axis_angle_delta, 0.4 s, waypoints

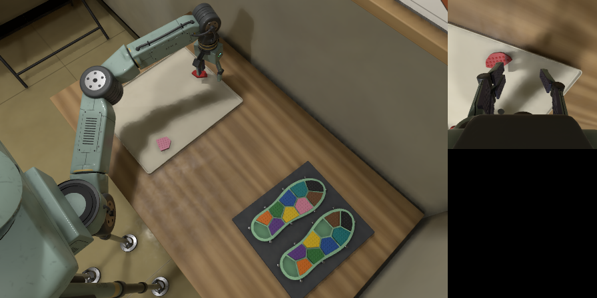R 816 209 62, 0 -1 -100, 33 -94 1, 68. Base. Camera 390 -355 962, 27 30 -91, 75 -66 0

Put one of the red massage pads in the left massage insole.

position: 0.5 5.7 -1.9; rotation: 0.07 -0.01 -1.00 6.6
base: 0.0 0.0 0.0
